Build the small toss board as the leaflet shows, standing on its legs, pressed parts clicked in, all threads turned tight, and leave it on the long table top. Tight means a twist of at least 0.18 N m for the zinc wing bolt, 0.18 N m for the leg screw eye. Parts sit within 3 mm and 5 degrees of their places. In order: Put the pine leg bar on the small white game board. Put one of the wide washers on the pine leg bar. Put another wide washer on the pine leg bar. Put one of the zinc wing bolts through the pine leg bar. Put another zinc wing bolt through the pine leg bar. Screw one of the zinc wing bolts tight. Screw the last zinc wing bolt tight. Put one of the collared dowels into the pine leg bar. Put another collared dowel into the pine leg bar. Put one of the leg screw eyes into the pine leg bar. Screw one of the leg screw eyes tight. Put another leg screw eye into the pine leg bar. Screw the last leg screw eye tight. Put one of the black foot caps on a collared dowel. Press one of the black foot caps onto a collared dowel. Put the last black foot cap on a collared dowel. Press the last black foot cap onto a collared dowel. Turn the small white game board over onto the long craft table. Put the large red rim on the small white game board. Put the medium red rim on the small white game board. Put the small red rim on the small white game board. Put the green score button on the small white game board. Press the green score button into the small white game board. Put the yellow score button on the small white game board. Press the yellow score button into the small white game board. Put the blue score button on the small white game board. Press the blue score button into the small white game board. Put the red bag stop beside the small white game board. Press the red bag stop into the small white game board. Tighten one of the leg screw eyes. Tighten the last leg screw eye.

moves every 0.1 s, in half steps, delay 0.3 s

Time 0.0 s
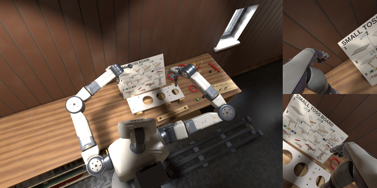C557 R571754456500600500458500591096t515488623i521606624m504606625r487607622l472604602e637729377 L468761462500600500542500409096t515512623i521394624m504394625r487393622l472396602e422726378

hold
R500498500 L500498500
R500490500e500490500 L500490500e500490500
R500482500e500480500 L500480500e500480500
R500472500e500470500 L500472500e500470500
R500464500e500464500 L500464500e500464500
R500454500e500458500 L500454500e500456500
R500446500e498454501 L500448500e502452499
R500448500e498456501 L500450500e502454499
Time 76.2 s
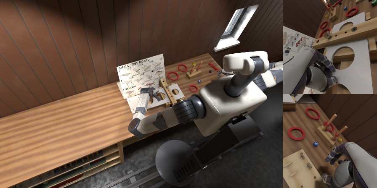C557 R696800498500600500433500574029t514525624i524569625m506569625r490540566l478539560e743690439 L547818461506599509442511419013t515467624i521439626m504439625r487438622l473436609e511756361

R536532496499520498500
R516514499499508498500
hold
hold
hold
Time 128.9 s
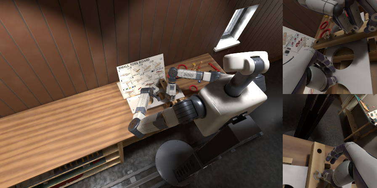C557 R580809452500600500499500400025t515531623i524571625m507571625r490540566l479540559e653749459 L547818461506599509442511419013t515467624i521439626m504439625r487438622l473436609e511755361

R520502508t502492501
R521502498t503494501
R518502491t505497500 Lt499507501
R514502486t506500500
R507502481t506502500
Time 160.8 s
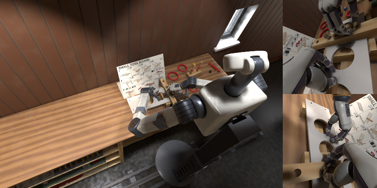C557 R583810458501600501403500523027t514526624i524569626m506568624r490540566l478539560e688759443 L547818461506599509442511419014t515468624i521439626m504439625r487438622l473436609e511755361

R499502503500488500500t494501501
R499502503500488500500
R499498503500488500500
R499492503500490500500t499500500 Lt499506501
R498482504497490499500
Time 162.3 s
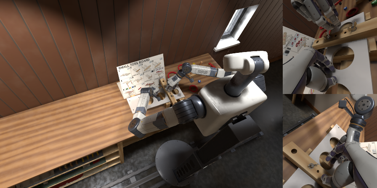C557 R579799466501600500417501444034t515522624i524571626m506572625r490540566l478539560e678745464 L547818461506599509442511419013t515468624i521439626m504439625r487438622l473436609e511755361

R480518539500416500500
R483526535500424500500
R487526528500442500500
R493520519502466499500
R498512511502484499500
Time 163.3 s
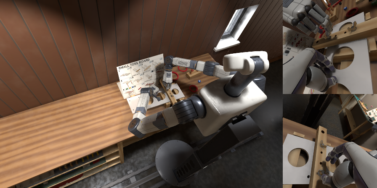C557 R574804478500600500499500400034t515522624i524571626m506572625r490540566l478539560e637734468 L547818461506599509442511419013t515468624i521439626m504439625r487438622l473436609e511755361

R497526499
R498518501
R503510501
R506506498
R511504495
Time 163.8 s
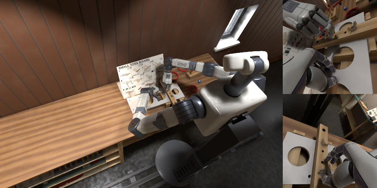C557 R574808478500600500499500400034t515522624i524571626m506572625r490540566l478539560e636735466 L547818461506599509442511419013t515467624i521439626m504439625r487438622l473436609e511755361

R513502491
R511500488
R508502483
R500502478
R495502477t501505500
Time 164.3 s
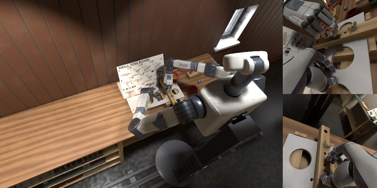C557 R576809476500600500499500400035t515521624i524571626m506572625r490540566l478539560e639736467 L547818461506599509442511419013t515467624i521439626m504439625r487438622l473436609e511755361

R487502480t501507500 Lt498506502
R482502483
R476502489t499510499
R473502496t497509499
R473502506t496507499
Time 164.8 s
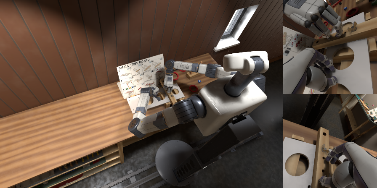C557 R576809472500600500499500400039t517517625i524571626m506572625r490540566l478539560e643738466 L547818461506599509442511419014t515468624i521439626m504439625r487438622l473436609e511755361

R474500512t494504499 Lt499506501
R482500519t494500499
R488502525t494497500
R496502527t496494500
R502502525t496492501
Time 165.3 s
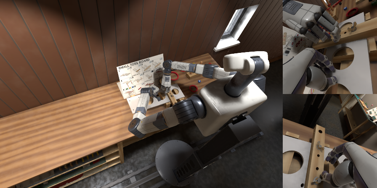C557 R571809472500600500499500400027t517530624i524571626m506572625r490540566l478539560e637737465 L547818461506599509442511419013t515467625i521439626m504439625r487438622l473436609e511755361

R508502523t498491501 Lt499507501
R513504520t500491501
R520504513t502491501
R523504506t503493501e529502512
R521502498t504494501e529502512
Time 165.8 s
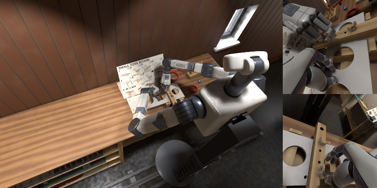C557 R572809477500600500499500400030t511526623i524571626m506572625r490540566l478539560e633735465 L547818461506599509442511419013t515467624i521439626m504439625r487438622l473436609e511755361

R516502492t505497501
R512502482t506500501
R508502480t506502501
R500502478t506505500
R493504478t505507500
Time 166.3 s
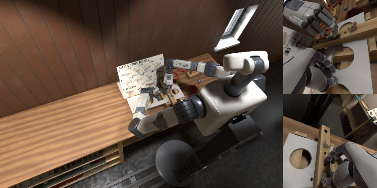C557 R576809476500600500499500400040t512516624i524571626m506572625r490540566l478539560e639736467 L547818461506599509442511419014t515468624i521439626m504439625r487438622l473436609e511755361

R485504481t503509499
R480502484t501510499
R476500492t499511499
R473500499t497510499
R474500508t496507499
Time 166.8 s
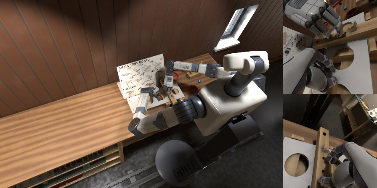C557 R576809472500600500499500400040t519516625i524571626m506572625r490540566l478539560e642738466 L547818461506599509442511419014t515468624i521439626m504439625r487438622l473436609e511755361

R476500514t494505499 Lt499505502
R479502519t493502499
R486502522t491499499
R492502524t490497500
R498500526t489493501 Lt500506501
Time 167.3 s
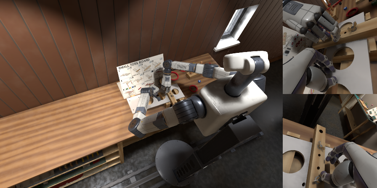C557 R572809473501600500499500400028t521528624i524571626m506572625r490540566l478539560e636737465 L547818461506599509442511419014t515468624i521439626m504439625r487438622l473436609e511755361

R504502524t489488502
R510504522t489484502
R515504516t492481503 Lt500507501
R518504509t495478503
R519504504t499476504
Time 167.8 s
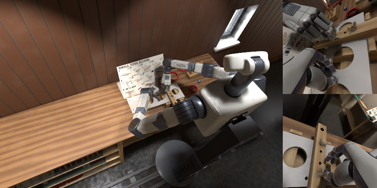C557 R572809476500600500499500400021t514536621i524571626m506572625r490540566l478539560e634735465 L547818460506599509442511419012t515467624i521439626m504439625r487438622l473436609e511755361

R519506500t503476503 Lt500508502
R516506495t507476503
R513506491t511478503
R506506491t516481503 Lt499509502
R500508493t519486502
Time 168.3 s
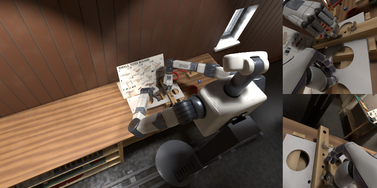C557 R576809474499600500500500400030t502526622i524571626m506572625r490540566l478539560e640737466 L547818460506599510442511419012t515466624i521439626m504439625r487438622l473436609e511755361

R493508493t520492501
R489508495t519497500
R486508500t518502500
R484508505t516507500
R486508512t512510500
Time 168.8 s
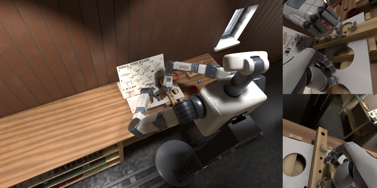C557 R574809471499600500500500400048t510508625i524571626m506572625r490540566l478539560e642738466 L547818461506599509442511419013t515467624i521439626m504439625r487438622l473436609e511755361

R488508518t508513500
R491508523t505513499
R497508524t503512499
R504508524t501509499
R508508523t499506500
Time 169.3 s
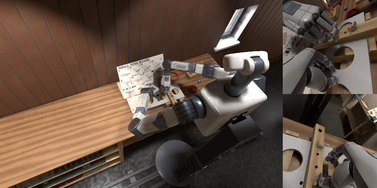C557 R570809473500600501500501400041t523515625i524571626m506572625r490540566l478539560e636737465 L547818461506599509442511419013t515467624i521439626m504439625r487438622l473436609e511755361

R515508519t497503500
R520508516t496499501
R524508511t497495501e525502512
R525508505t500492501
R525508498t503490502
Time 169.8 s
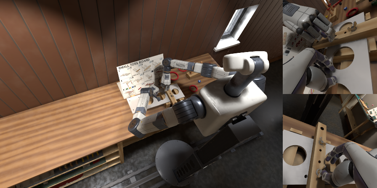C557 R572809477500600500500500400026t519530623i524571626m506572625r490540566l478539560e633735465 L547818461506599509442511419013t515467624i521439626m504439625r487438622l473436609e511755361

R523508492t506489502
R518508488t509490502 Lt499509501
R514510486t512492502
R506510484t515496501
R500510486t517499501 Lt498509502
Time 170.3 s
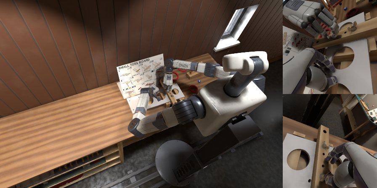C557 R575809475499600501500501400033t507524624i524571626m506572625r490540566l478539560e640736467 L547818461506599509442511419013t516467624i521439626m504439625r487438622l473436609e511755361

R494510487t518504500
R489510491t518508500
R485510496t516512499 Lt498508502
R484510501t514516499
R484510508t510518498 Lt498507502
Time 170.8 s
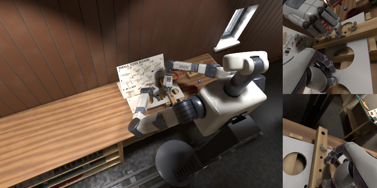C557 R574809471499600501500501400046t512510625i524571626m506572625r490540566l478539560e642738466 L547818461506599509442511419014t515468624i521439626m504439625r487438622l473436609e511755361

R487510513t507519498
R491510516t503518498
R495510518t501516498
R498510511t499514498 Lt499507502
Rt497510498
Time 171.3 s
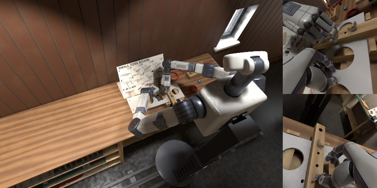C557 R571809474500600501500501400038t525518625i524571626m506572625r490540566l478539560e635736465 L547818461506599509442511419014t515468624i521439626m504439625r487438622l473436609e511755361

Rt496507499
Rt494506499 Lt499506501
Rt492505499
R498508501t490504499
R501508509t489503499
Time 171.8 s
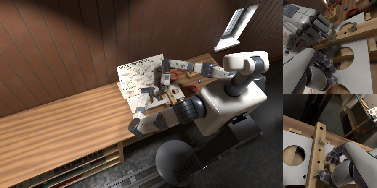C557 R571809476501600501499501400030t524527624i524571626m506572625r490540566l478539560e633735465 L547818461506599509442511419014t515468625i521439626m504439625r487438622l473436609e511755361

R506508513t489502500
R512508511t492499500
R517502508t499495501
R521502503t503494501
R518502495t505494501
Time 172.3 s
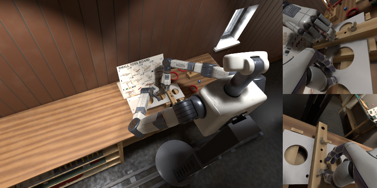C557 R572810477500600500499500400027t512529623i524571626m506572625r490540566l478539560e633735465 L547818461506599509442511419013t515467624i521439626m504439625r487438622l473436609e511755361

R516502487t505496501
R511502483t506499501
R507502478t507501500
R499502477t506504500
R491502479t504506499e502500499
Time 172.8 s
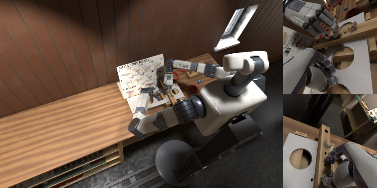C557 R577810476500600500499500400038t512519625i524571626m506572625r490540566l478539560e640737466 L547818461506599509442511419013t516467624i521439626m504439625r487438622l473436609e511755361

R483502482t502508499
R477502487t500509499
R475502495t498508499
R473500503t496507499
R473500510t495505499
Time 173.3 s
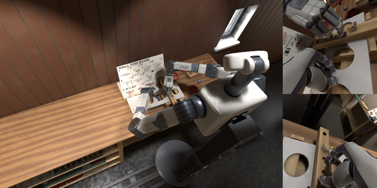C557 R576810471500600500499500400038t520519625i524571626m506572625r490540566l478539560e642738466 L547818461506599509442511419014t515468624i521439626m504439625r487438622l473436609e511755361

R478502517t494503499
R481502522t492500500
R489502527t492497500
R497502528t493494501
R509504528t496492501
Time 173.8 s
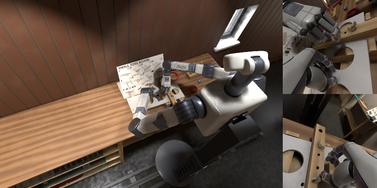C557 R571810472500600500499500400027t519529623i524571626m506572625r490540566l478539560e635737465 L547818461506599509442511419013t515468624i521439626m504439625r487438622l473436609e511755361

R514504522t498491501
R518504517t500491501
R520502508t502493501
R522502500t504495501
R517502496t505498501
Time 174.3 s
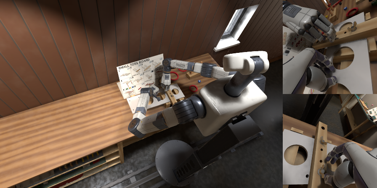C557 R572810477500600500499500400032t510524623i524571626m506572625r490540566l478539560e632735465 L547818461506599509442511419013t515467624i521439626m504439625r487438622l473436609e511755361

R509502499t506499501
Rt506501501
Rt506503500
Rt505504500
Rt504505500
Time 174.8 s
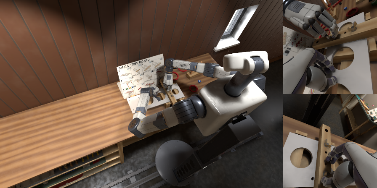C557 R576810477500600500499500400039t512517625i524571626m506572625r490540566l478539560e638736466 L547818461506599509442511419013t515468624i521439626m504439625r487438622l473436609e511755361

Rt503505499
Rt503506499
Rt502505499
Rt501505499
hold
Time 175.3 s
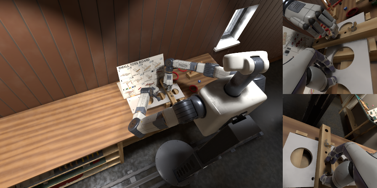C557 R576810477500600500499500400036t516520625i524571626m506572625r490540566l478539560e638736466 L547818461506599509442511419013t515468624i521439626m504439625r487438622l473436609e511755361

R500500500
R501498494
R503498491t500505500
R504498488
R504500485t500505499
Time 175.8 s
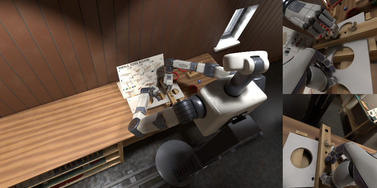C557 R576810477500600500499500400035t517522624i524571626m506572625r490540566l478539560e639736466 L547818461506599509442511419013t515468624i521439626m504439625r487438622l473436609e511755361

R501502483t500505499
R496502483
R490500485t499505499
R485500488
R482502491
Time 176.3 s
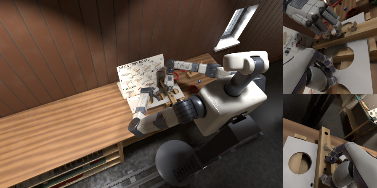C557 R577810473500600500499500400034t516522625i524571626m506572625r490540566l478539560e642738466 L547818461506599509442511419014t515468624i521439626m504439625r487438622l473436609e511755361

R479502494
R478502500
R477502505t497501500
R478502510t495500500
R479502516
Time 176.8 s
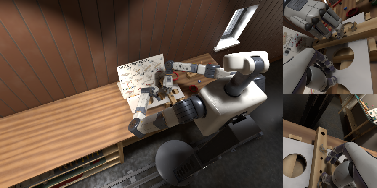C557 R574810471501600500499500400031t518525624i524571626m506572625r490540566l478539560e641738465 L547818461506599509442511419014t515468624i521439626m504439625r487438622l473436609e511755361

R484500520t495497500
R488502522t495495501
R494502523t496494501 Lt500506501
R500504522t498493501
R504502521t499493501
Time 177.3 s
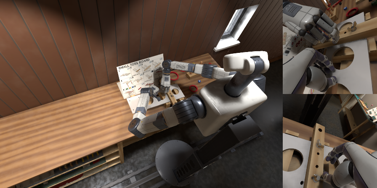C557 R570810473500600500499500400028t515528623i524571626m506572625r490540566l478539560e634737464 L547818461506599509442511419013t515467624i521439626m504439625r487438622l473436609e511755361

R509502518t501493501 Lt499506502
R514502514
R518504509t503496500
R518504505t504497500 Lt499507502
R517502501t505499500
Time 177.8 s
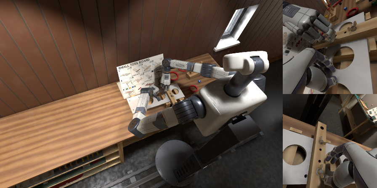C557 R571810477500600500499500400035t511521625i524571626m506572625r490540566l478539560e632735464 L547818461506599509442511419013t516467624i521439626m504439625r487438622l473436609e511755361

R516502495t506500500e529504512
R515502490
R513502487t506502500
R509502484t505504500
R503502483t504505500 Lt499507501
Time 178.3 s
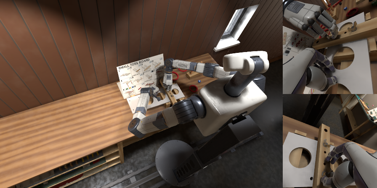C557 R576810477500600500499500400038t513518624i524571626m506572625r490540566l478539560e638736466 L547818461506599509442511419013t515467625i521439626m504439625r487438622l473436609e511755361

R497502485t503507500
R492502484
R487502487t500507499
R483502489t499507499
R481502493t497507499
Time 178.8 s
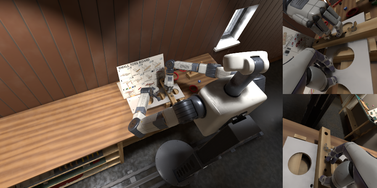C557 R577810473500600500499500400038t518519625i524571626m506572625r490540566l478539560e643738467 L547818461506599509442511419014t515468624i521439626m504439625r487438622l473436609e511755361

R479502497
R476500504t495504499 Lt499506501
R478500510t495502499
R480500513t494500500
R482502517t494498500
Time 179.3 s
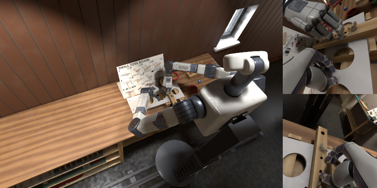C557 R574810471501600500499500400031t519525624i524571626m506572625r490540566l478539560e640738465 L547818461506599509442511419014t515468624i521439626m504439625r487438622l473436609e511755361

R487502520t494496501
R491502523t495494501
R498502523t497493501
R503502522t499492501
R508504519t500492501
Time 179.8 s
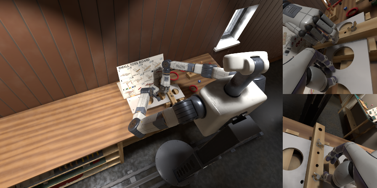C557 R570810473500600500499500400028t514528623i524571626m506572625r490540566l478539560e634736464 L547818461506599509442511419013t515467624i521439626m504439625r487438622l473436609e511755361

R513504516t501493501
R517504511t503495500
R518502505t504497500
R519502500t505499500
R518502498t505500500
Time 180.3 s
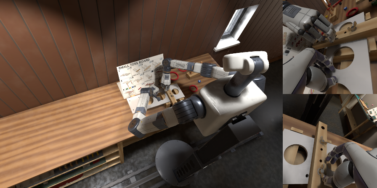C557 R572810477500600500499500400036t510520624i524571626m506572625r490540566l478539560e632735464 L547818461506599509442511419013t515467624i521439626m504439625r487438622l473436609e511755361

R514502496t505501500
Rt505502500 Lt498506502
Rt505504500
Rt504505500
Rt504505500
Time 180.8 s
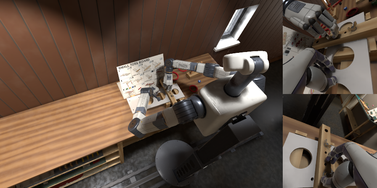C557 R576810477500600500499500400039t513518624i524571626m506572625r490540566l478539560e639737466 L547818461506599509442511419014t515468624i521439626m504439625r487438622l473436609e511755361

Rt503505500
Rt503505500
Rt502505500
Rt502505500
Rt501505499
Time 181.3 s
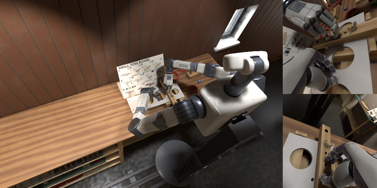C557 R576810477500600500499500400036t516520625i524571626m506572625r490540566l478539560e639737466 L547818461506599509442511419013t515467625i521439626m504439625r487438622l473436609e511755361

Rt501505499
hold
Rt500504499
Rt500504499
Rt499502500i500494500m500490501 Lt499507501
